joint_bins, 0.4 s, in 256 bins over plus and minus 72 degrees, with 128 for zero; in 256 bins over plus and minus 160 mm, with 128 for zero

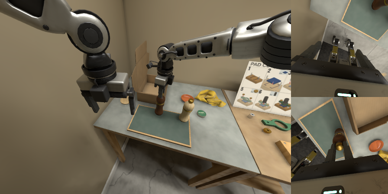R joints 109 9 -124 70 -60 70 163, 522 -51 172, 0 0 -100, 92 -39 0, 24. L joints 157 20 -143 126 142 -53 56, 319 121 268, 0 0 -100, 0 -100 0, 110. Torso joints 448. Base. Camera 122 6 508, 74 5 -67, 7 -100 0

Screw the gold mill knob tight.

128 128 128 128 128 128 130 95 128 128 128 128 128 128 128 255 128 128 128 128
